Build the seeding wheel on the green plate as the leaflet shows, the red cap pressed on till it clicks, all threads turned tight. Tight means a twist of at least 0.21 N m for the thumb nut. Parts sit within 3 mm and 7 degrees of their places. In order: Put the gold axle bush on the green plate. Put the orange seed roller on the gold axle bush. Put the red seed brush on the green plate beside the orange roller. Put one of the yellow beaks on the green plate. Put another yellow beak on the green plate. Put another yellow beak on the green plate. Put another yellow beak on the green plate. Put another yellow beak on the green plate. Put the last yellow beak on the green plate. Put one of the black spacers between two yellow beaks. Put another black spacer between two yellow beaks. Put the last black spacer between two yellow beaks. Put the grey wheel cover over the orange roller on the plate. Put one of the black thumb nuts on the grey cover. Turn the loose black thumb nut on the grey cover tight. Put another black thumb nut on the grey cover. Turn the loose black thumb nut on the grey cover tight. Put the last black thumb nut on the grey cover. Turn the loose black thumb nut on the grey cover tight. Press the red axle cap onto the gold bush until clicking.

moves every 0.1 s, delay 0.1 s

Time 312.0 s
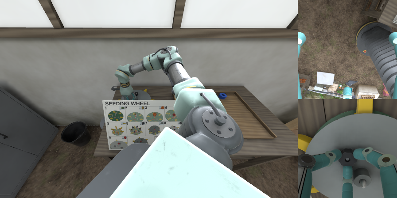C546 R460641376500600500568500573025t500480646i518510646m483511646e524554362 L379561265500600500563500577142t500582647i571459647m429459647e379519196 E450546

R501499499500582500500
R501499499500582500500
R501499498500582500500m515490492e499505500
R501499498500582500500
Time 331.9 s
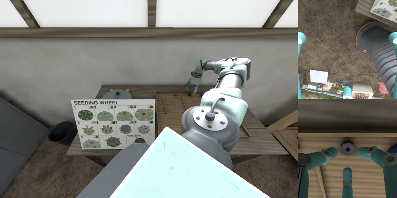C546 R588642407500600500588500452039t500472647i524514647m476514646e590557341 L379561265500600500563500577142t500582647i571459647m429459647e379519196 E450546

hold
R500507500
R501515501500501500500
R500522501
R501522500
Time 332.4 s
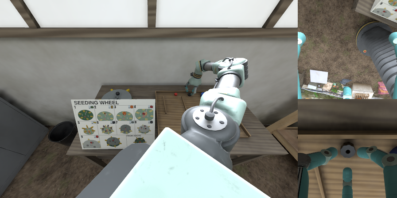C546 R588646408500600500587500451039t500472647i524514647m476514646e588558343 L379561265500600500563500577142t500582647i571459647m429459647e379519196 E450546

R500516499
hold
hold
hold
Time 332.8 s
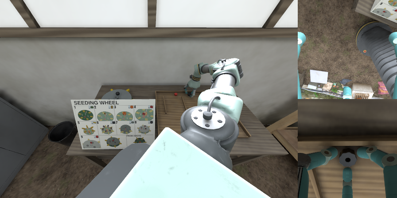C546 R588650408500600500587500451039t500472647i524514647m476514646e585559345 L379561265500600500563500577142t500582647i571459647m429459647e379519196 E450546

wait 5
R499498498
hold
hold
hold
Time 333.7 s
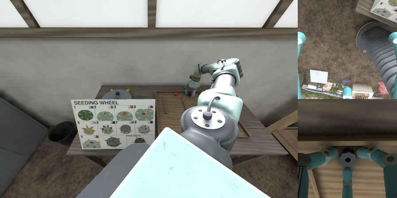C546 R588651408500600500587500451039t500472647i524514647m476514646e585559345 L379561265500600500563500577142t500582647i571459647m429459647e379519196 E450546

Rt500504500i496497500m503498501
Rt500505500i495497500
Rt500505500i495497500m504498500
Rt500505500i495497500m505497500
Rt500505500i495497500m505497500
